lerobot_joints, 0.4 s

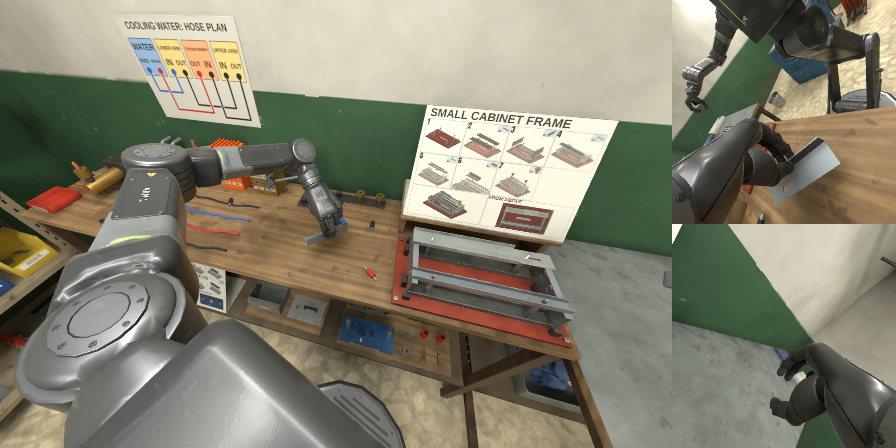R joints 80 69 -80 122 18 -92 78, 501 -409 238, 34 -42 -84, 75 -42 51, 33, tips 15 23 124, 24 70 125, 7 71 125, -10 40 66, -22 39 60. L joints 83 64 -97 83 135 -81 -113, 405 314 94, 6 -20 -98, 49 86 -15, 0, tips 15 -42 124, 24 -54 125, 6 -54 125, -10 -40 60, -21 -40 54. Torso joints 336. Base. Head 34 46. Camera 65 46 579, 57 39 -72, 56 -83 -1
{"right_j1.pos": 79.8, "right_j2.pos": 69.4, "right_j3.pos": -80.2, "right_j4.pos": 121.9, "right_j5.pos": 18.0, "right_j6.pos": -91.6, "right_j7.pos": 78.1, "right_grip.pos": 34, "right_thumb_x.pos": 14.9, "right_thumb_y.pos": 22.9, "right_thumb_z.pos": 124.1, "right_index_x.pos": 23.5, "right_index_y.pos": 70.1, "right_index_z.pos": 124.9, "right_middle_x.pos": 6.5, "right_middle_y.pos": 70.9, "right_middle_z.pos": 125.1, "right_ring_x.pos": -10.1, "right_ring_y.pos": 40.1, "right_ring_z.pos": 65.8, "right_little_x.pos": -21.7, "right_little_y.pos": 38.9, "right_little_z.pos": 59.6, "left_j1.pos": 83.5, "left_j2.pos": 64.3, "left_j3.pos": -96.9, "left_j4.pos": 82.5, "left_j5.pos": 135.4, "left_j6.pos": -81.5, "left_j7.pos": -113.2, "left_grip.pos": 0, "left_thumb_x.pos": 15.4, "left_thumb_y.pos": -42.0, "left_thumb_z.pos": 124.3, "left_index_x.pos": 23.8, "left_index_y.pos": -54.2, "left_index_z.pos": 125.5, "left_middle_x.pos": 6.3, "left_middle_y.pos": -54.1, "left_middle_z.pos": 124.9, "left_ring_x.pos": -9.5, "left_ring_y.pos": -40.1, "left_ring_z.pos": 59.7, "left_little_x.pos": -21.1, "left_little_y.pos": -39.7, "left_little_z.pos": 54.0, "t1.pos": 336.4, "forward.pos": 0.0, "left.pos": 0.0, "turn_left.pos": 0.0, "pan.pos": 34.4, "tilt.pos": 45.7}

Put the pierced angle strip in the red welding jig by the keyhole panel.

{"right_j1.pos": 79.9, "right_j2.pos": 69.4, "right_j3.pos": -80.1, "right_j4.pos": 121.9, "right_j5.pos": 18.1, "right_j6.pos": -91.6, "right_j7.pos": 78.0, "right_grip.pos": 34, "right_thumb_x.pos": 15.1, "right_thumb_y.pos": 23.2, "right_thumb_z.pos": 124.1, "right_index_x.pos": 23.5, "right_index_y.pos": 70.2, "right_index_z.pos": 124.9, "right_middle_x.pos": 6.5, "right_middle_y.pos": 70.4, "right_middle_z.pos": 125.3, "right_ring_x.pos": -10.2, "right_ring_y.pos": 40.6, "right_ring_z.pos": 65.3, "right_little_x.pos": -21.5, "right_little_y.pos": 38.9, "right_little_z.pos": 59.7, "left_j1.pos": 88.3, "left_j2.pos": 68.8, "left_j3.pos": -96.2, "left_j4.pos": 92.4, "left_j5.pos": 134.9, "left_j6.pos": -68.3, "left_j7.pos": -93.1, "left_grip.pos": 0, "left_thumb_x.pos": 17.3, "left_thumb_y.pos": -57.6, "left_thumb_z.pos": 118.2, "left_index_x.pos": 22.0, "left_index_y.pos": -46.5, "left_index_z.pos": 122.5, "left_middle_x.pos": 5.2, "left_middle_y.pos": -47.6, "left_middle_z.pos": 122.0, "left_ring_x.pos": -9.5, "left_ring_y.pos": -41.1, "left_ring_z.pos": 56.7, "left_little_x.pos": -21.1, "left_little_y.pos": -40.7, "left_little_z.pos": 52.0, "t1.pos": 335.7, "forward.pos": 0.0, "left.pos": -0.1, "turn_left.pos": 0.0, "pan.pos": 34.3, "tilt.pos": 45.7}
